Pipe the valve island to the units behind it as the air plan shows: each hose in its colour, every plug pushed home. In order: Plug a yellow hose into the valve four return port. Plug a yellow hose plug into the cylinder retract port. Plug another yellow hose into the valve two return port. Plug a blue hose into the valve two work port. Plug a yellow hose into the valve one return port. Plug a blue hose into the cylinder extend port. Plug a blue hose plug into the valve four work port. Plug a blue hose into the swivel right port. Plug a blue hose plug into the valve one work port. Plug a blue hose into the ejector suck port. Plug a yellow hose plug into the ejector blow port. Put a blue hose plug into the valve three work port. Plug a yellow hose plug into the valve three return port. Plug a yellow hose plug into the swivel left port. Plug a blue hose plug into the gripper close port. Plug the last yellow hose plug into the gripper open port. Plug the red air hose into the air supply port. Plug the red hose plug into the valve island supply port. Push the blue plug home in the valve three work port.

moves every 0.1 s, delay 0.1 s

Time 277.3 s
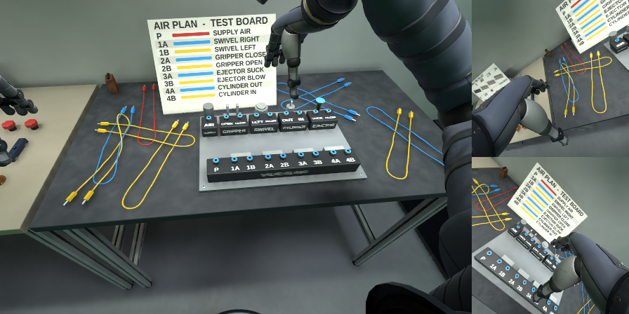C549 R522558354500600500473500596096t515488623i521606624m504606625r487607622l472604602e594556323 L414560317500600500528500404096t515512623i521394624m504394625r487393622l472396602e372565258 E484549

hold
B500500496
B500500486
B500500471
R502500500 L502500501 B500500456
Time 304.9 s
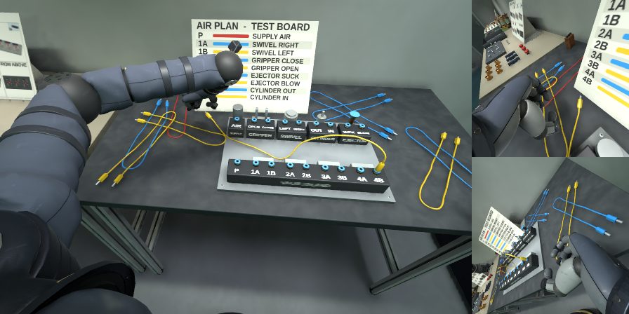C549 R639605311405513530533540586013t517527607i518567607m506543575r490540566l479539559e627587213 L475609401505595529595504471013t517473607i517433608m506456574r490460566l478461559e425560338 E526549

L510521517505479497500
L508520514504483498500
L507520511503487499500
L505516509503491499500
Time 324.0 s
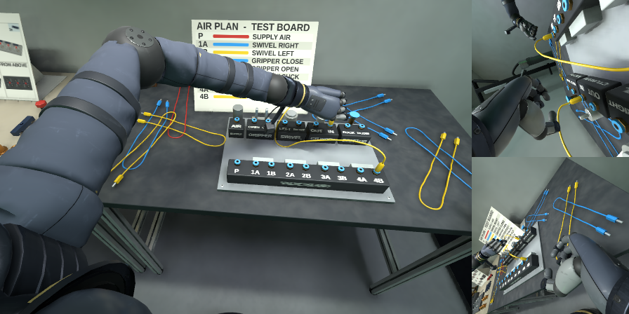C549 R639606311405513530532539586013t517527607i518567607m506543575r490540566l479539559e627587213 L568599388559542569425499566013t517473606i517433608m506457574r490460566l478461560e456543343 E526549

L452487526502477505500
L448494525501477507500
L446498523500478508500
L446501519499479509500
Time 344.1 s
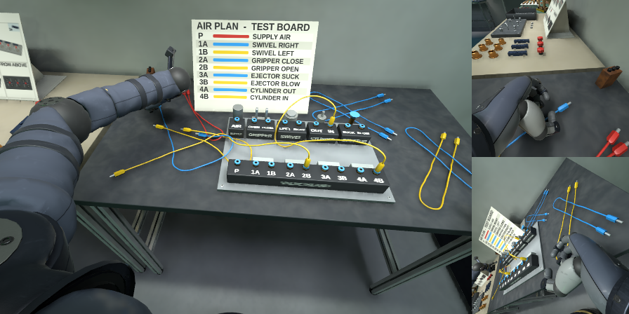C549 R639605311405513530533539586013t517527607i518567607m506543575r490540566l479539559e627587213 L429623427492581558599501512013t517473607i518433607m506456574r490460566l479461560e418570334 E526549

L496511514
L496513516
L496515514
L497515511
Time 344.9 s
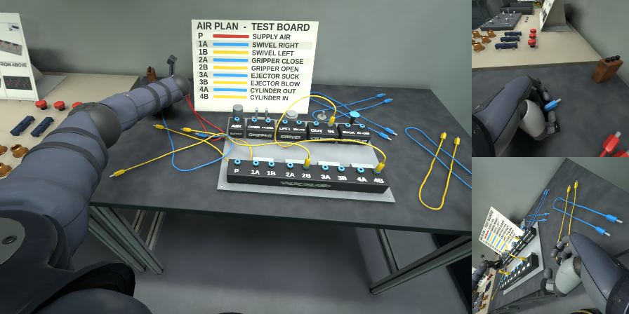C549 R639606311405513530533539586013t517527607i518567607m506543575r490540566l479539559e627587213 L427634435493581558599500512013t517473607i518433607m506456574r490460566l479461560e430575337 E526549

hold
hold
hold
L500503500t501496500i500504500
Lt500495500
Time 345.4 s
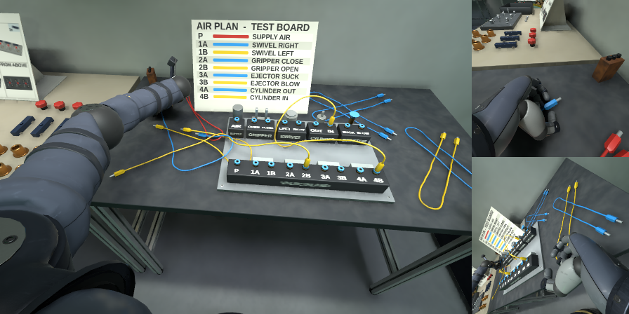C549 R639606311405513530533539586013t517527607i518567607m506543575r490540566l479539559e627587213 L426634435493581558599500512013t517473607i518433607m506456574r490460566l479461559e431576337 E526549

L500504500i500505500
Lt500497500i500505500
hold
Li501505500
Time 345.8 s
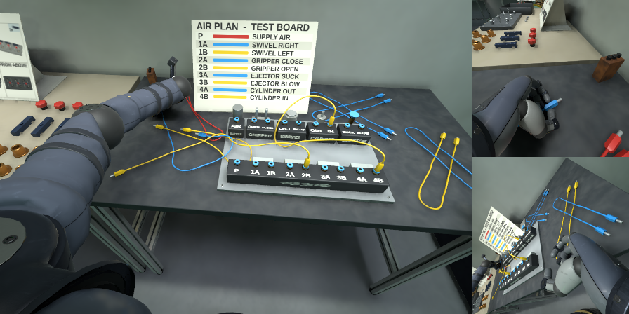C549 R639606311405513530532539586013t517527607i518567607m506543575r490540566l479539559e627587213 L426635435493581558599500512005t517468607i518439608m507456574r490460566l479461559e431576337 E526549

Lt500498500i500501500
Lt501499498i501503498
Lt501491495i501509495m500500497r500499498l500499498
Lt502485491i503515490r500500497l500500497
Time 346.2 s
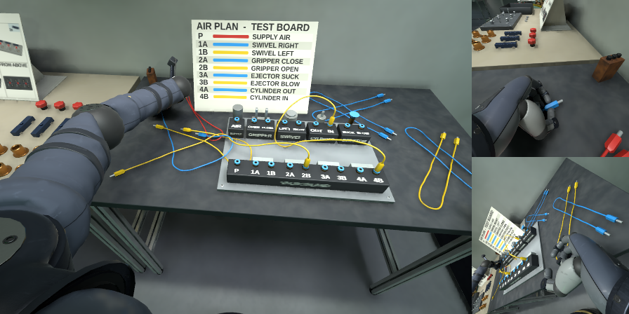C549 R639606311405513530532539586013t517527607i518567607m506543575r490540566l479539559e627587213 L426635435493581558599500512003t518467606i519442607m507456574r490460566l479461559e431576337 E526549

Lt502483491i504516490m500500497r500500497
Li504517490m500500497r500500497l500500498
Lt502483490m500500497r500500497l501499498
Lm500500497r500500497l501499498
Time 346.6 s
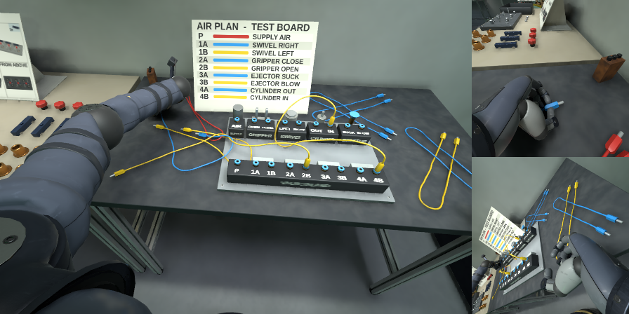C549 R639605311405513530532539586013t517527607i518567607m506543575r490540566l479539559e627587214 L426635435493581558599500512001t518466606i518442607m507456570r490460562l479461556e431576337 E526549

Lm500500497r500500497l500499498
hold
Lm500500497r500499497l500500498
hold
Lm500500497l500499498
hold
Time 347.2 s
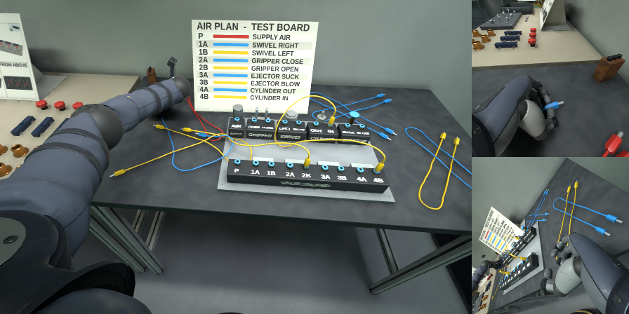C549 R639605311405513530533539586013t517527607i518567607m506543575r490540566l479539559e627587214 L426635435493581558599500512001t518466606i518442607m507456565r490459558l479460553e431576337 E526549

Lm500499499r499499499
hold
L501502500
L501501500r500498499
L501498501
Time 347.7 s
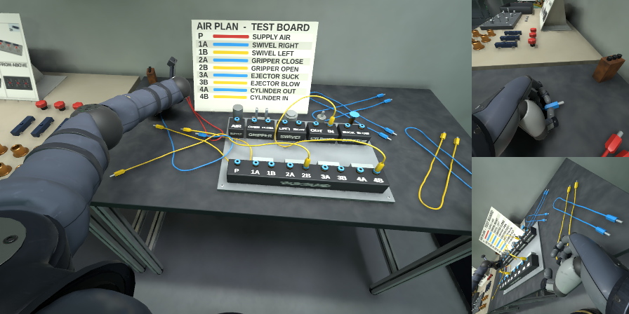C549 R639605311405513530533539586013t517527607i518567607m506543575r490540566l479539559e627587213 L426635435493581558599500512002t518466606i518442608m507455563r490458556l478458551e431576337 E526549

L500494500
L499489500500501500500t502484491i504516490m500500499
L497484499499503500500t501489494i502512493m500499499l500499499
L496477498497506499500t501493496i502508495
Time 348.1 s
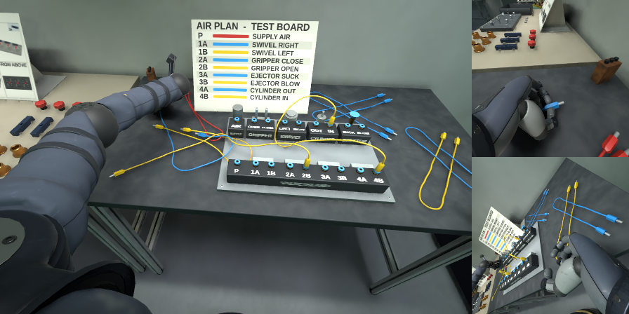C549 R639606311405513530532540586013t517527607i518567607m506543575r490540566l479539559e627587213 L426631435494581558599500511002t517466606i518443608m507455563r490457556l478458551e429575336 E526549

L491468496496510499500
L484463492494515500500e458477488
L474463486491521501500t501491495i501509495l500501500e449473480
L466465481488526502500t501489494i501511494
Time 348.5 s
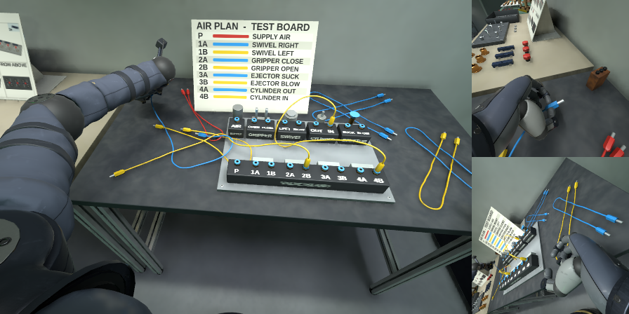C549 R639606311405513530532540586013t517527607i518567607m506543575r490540566l479539559e627587213 L422618432504585552600500493002t518466606i519443608m507454562r490457556l478457550e416568333 E526549

L463468478488528503500t502487493i503512492
L465472476488529504500t502485492i503514491
L470476472489529505500t502486492i503513491
L477478467489529506500t501488493i502512492
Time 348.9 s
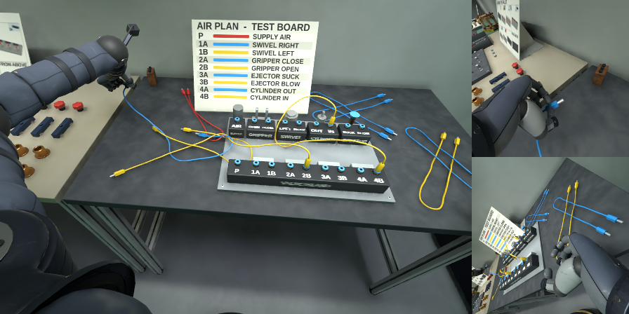C549 R639605311405513530532539586013t517527607i518567607m506543575r490540566l479539559e628587213 L407605422516594531588500453002t518466606i519444608m507454562r490457556l478458550e395558320 E526549

L484479462490528508500t501487493
L490482459491528509500t501486492i501514491
L497485457492529509500t502484491i498515490
L505486458493529510500t503483489i498515489
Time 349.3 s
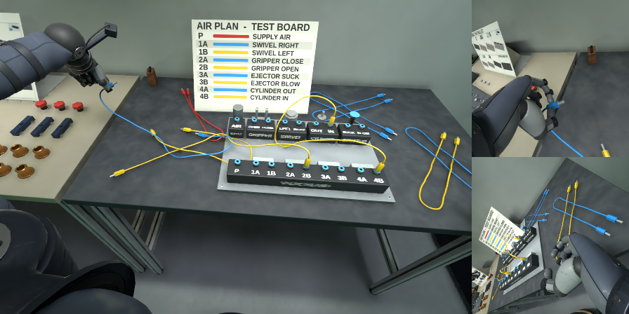C549 R639605311405513530532539586013t517527607i518567607m506543575r490540566l479539559e627587213 L401597404513598512561501421001t517465606i522444608m507454562r490457556l478458550e382553305 E526549

L515488462494528511500t503483490
L524491467495528512500
L531493472496528512500
L536494475497528512500
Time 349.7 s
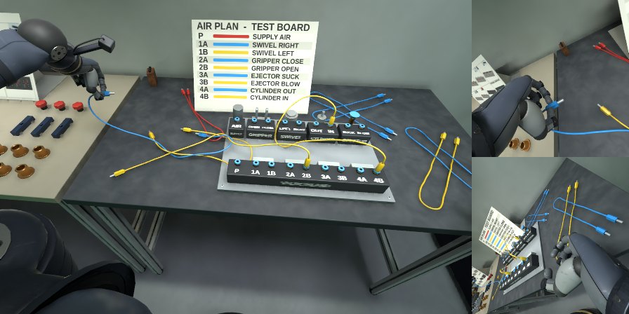C549 R639605311405513530532539586013t517527607i518567607m506543575r490540566l479539559e627587213 L408592388499600501523502403001t517465606i520444608m507454562r490457556l478458550e376549293 E526549

L540494478498528513500
L544495480500528513500t503484491i502515490
L547496482501528512500t503486492i502513491
L549496484503528512500t502491495i501509494l500499500
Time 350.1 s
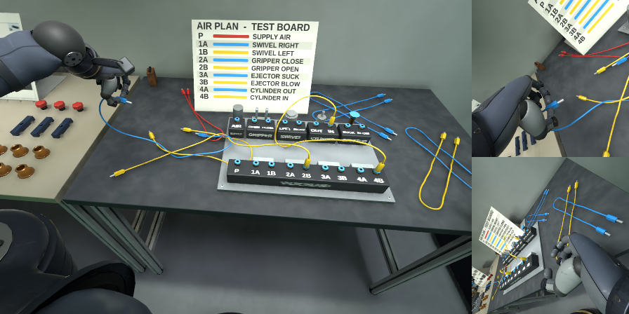C549 R639605311405513530533539586013t517527607i518567607m506543575r490540566l479539559e627587213 L425590379480598505481501402001t518465606i519444608m507454562r490457556l478458550e375549293 E526549

L550497485504528511500t502493496i501507495
L551497486505528510500i501507496l501500500
L551498486506528510500
L551498486508528510500
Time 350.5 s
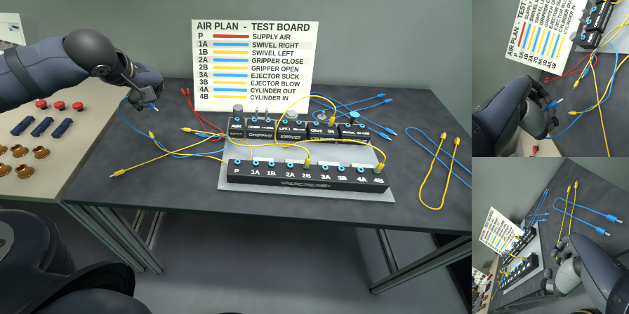C549 R639605311405513530533539586013t517527607i518567607m506543575r490540566l479539559e627587213 L446588373469593522443501418002t518466606i519443608m507454562r490456556l478458550e378550299 E526549

L551498485509528508500
L550498485510528507500e512504519
L549499486510528506500t501491496i502509495e513503519
L549499486511528505500t501489494i502510493e514502519
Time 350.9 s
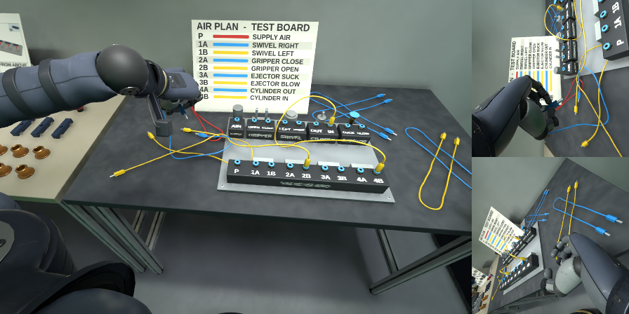C549 R639606311405513530533539586013t517527607i518567607m506543575r490540566l479539559e627587213 L468587368472583548414501449002t518466606i519443608m507454562r490456556l478458550e384554308 E526549

L549500486512528504500t502487493i503512492e513504517
L548500486512528503500t502485492i503513491e513506516
L547500486512528502500t502484490i503515490e516508516
L547501486512529500500t502483490
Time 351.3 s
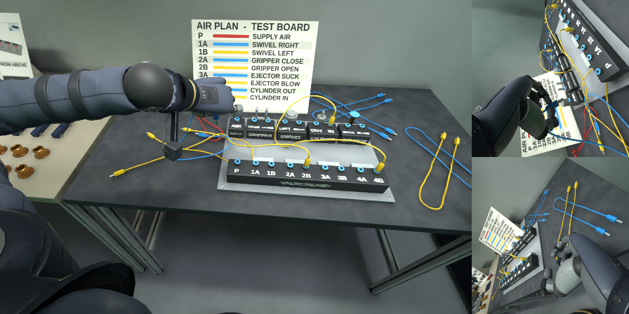C549 R639605311405513530533540586013t517527607i518567607m506543575r490540566l479539559e627587213 L490586363492572569401500488002t518466606i519444607m507454562r490456556l478458550e390555316 E526549

L547501487512529499500
L547503487512528497500i503516489
L547505487512528496500
L546509486512528495500
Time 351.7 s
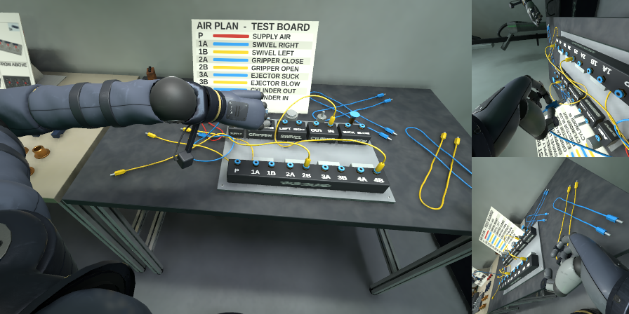C549 R639605311405513530533539586013t517527607i518567607m506543575r490540566l479539559e627587213 L512586357525558578405500530001t518466606i519444607m507454562r490456556l478458550e397558323 E526549

L546515487511528494500
L542522489509525494500
L533531492506518495500
L522536494503511497500
